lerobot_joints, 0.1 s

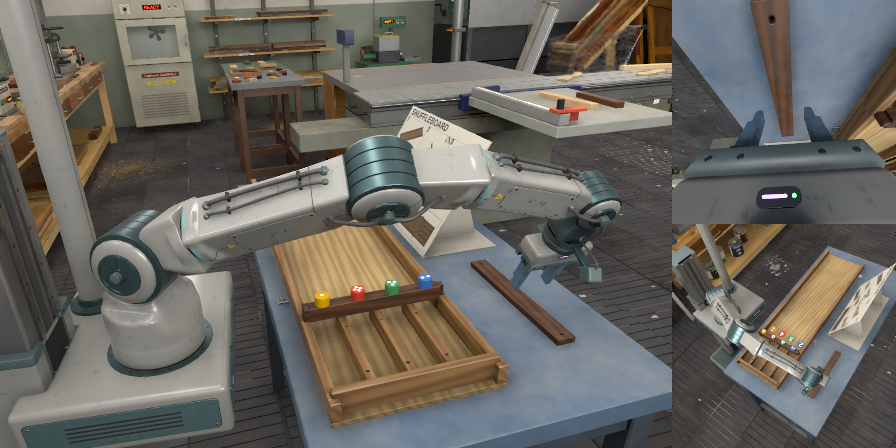R joints 23 66 42 53 -12 72 -93, 731 26 920, -4 45 -89, -100 -10 0, 57. Torso joints 519. Base. Camera 242 -706 1419, 15 90 -42, 98 -18 -3
{"j1.pos": 23.0, "j2.pos": 66.2, "j3.pos": 42.2, "j4.pos": 53.2, "j5.pos": -12.2, "j6.pos": 71.9, "j7.pos": -92.8, "grip.pos": 52, "t1.pos": 519.1, "forward.pos": 0.0, "left.pos": 0.0, "turn_left.pos": 0.0}

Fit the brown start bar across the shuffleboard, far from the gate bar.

{"j1.pos": 22.7, "j2.pos": 66.9, "j3.pos": 42.0, "j4.pos": 52.8, "j5.pos": -12.3, "j6.pos": 71.5, "j7.pos": -92.9, "grip.pos": 52, "t1.pos": 519.1, "forward.pos": 0.0, "left.pos": 0.0, "turn_left.pos": 0.0}
